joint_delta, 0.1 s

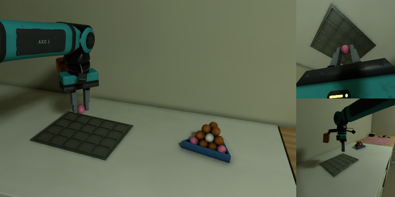R joints -16 12 89 0 79 -51, 752 195 124, 0 0 -100, -92 40 1, 27. Camera 166 -444 558, 76 49 -42, 56 -83 5

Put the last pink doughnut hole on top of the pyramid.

R558523460497517443499
